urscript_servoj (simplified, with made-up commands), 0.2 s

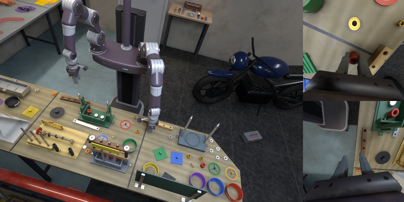R joints 10 12 26 127 0 16 63, 321 -246 182, 0 1 -100, 96 27 1, 36. L joints 25 56 21 83 2 20 79, 441 357 28, 0 0 -100, -96 -28 0, 27. Torso joints 717. Base. Camera 1108 394 1132, -64 -7 -77, -26 96 13
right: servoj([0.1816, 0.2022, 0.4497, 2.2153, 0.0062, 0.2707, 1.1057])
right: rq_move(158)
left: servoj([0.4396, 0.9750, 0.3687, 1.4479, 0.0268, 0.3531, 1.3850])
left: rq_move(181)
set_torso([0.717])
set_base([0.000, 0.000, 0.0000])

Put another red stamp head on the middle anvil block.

right: servoj([0.1832, 0.2018, 0.4501, 2.2160, 0.0072, 0.2697, 1.1032])
left: servoj([0.4246, 0.9278, 0.3671, 1.4793, 0.0250, 0.3692, 1.4015])
left: rq_move(255)
